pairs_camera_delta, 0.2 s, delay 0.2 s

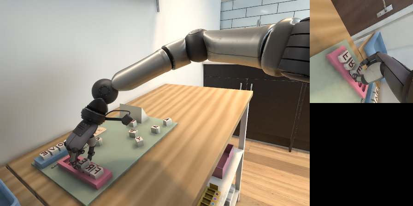R -195 161 484, -9 87 48, -56 35 -75, 14, tips 13 21 104, 13 59 105, 5 37 53, -8 35 47. Base. Camera 354, -10 -93 -36

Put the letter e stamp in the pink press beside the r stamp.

position x=+1 y=+11 z=+4 grip=-14 thumb thumb_x=+1 thumb_y=+13 thumb_z=-3 index index_x=+1 index_y=-13 index_z=-3 middle middle_x=+0 middle_y=+0 middle_z=+0 ring ring_x=+0 ring_y=+0 ring_z=+1 | base forward=+0 left=+0 turn_left=+0.0
